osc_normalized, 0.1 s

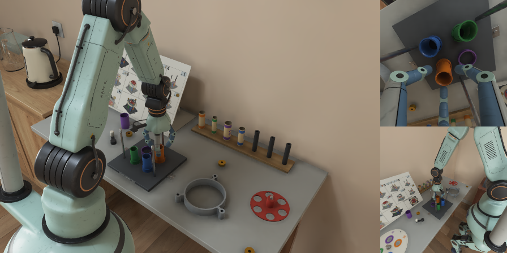R 360 84 73, -1 0 -100, 80 61 -1, 52, tips 0 -34 146, 30 17 147, -29 17 147. Base. Camera -310 -558 847, 64 48 -59, 61 -79 1

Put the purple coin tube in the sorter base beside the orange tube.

[0.000, 0.000, 0.082, 0.000, 0.000, 0.000, 0.26, 0.000, 0.000, 0.000, 0.000, 0.000, 0.000, 0.000, 0.000, 0.000, 0.000, 0.000, 0.000]
